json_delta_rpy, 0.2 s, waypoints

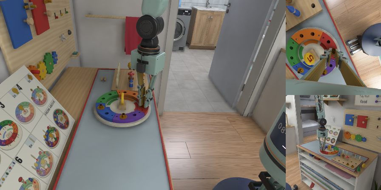R 596 -288 76, 0 0 -100, -82 57 0, 14. Base. Camera 669 435 557, -7 -85 -52, -100 5 6

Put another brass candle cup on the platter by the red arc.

{"arm": {"position": {"x": 0.0, "y": -0.1, "z": -4.0}, "rotation": {"roll": -0.1, "pitch": -0.1, "yaw": 0.0}, "grip": 0.04}, "base": {"forward": 0.1, "left": 0.1, "turn_left": 0.0}}
